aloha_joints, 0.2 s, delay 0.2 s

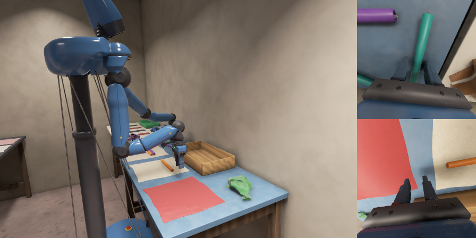R joints 5 -9 121 0 -112 -7, 368 -240 84, 0 0 -100, -4 100 0, 32. L joints 27 39 43 0 -82 -23, 584 468 20, 0 0 -100, -7 100 0, 42. Torso joints 701. Base. Camera -22 -1254 541, 36 92 -17, 93 -37 -4
[0.464, 0.675, 0.752, 0.000, -1.432, -0.394, 0.44, 0.088, -0.153, 2.115, 0.003, -1.962, -0.123, 0.34, 0.701, 0.000, 0.000, 0.000]

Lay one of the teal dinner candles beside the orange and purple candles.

[0.463, 0.682, 0.723, -0.001, -1.409, -0.389, 0.44, 0.088, -0.153, 2.115, 0.003, -1.961, -0.123, 0.34, 0.701, 0.000, 0.000, 0.000]
